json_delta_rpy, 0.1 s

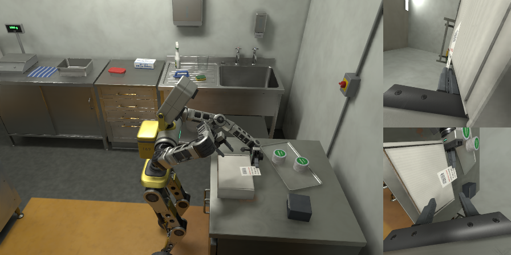R 389 -58 225, 67 -7 -74, 74 2 67, 56. L 581 -11 80, -1 -100 0, 0 0 -100, 0. Base. Camera 302 -1320 1308, -7 81 -59, 100 9 0

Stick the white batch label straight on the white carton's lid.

{"left": {"position": {"x": 0.2, "y": 3.0, "z": 1.5}}}
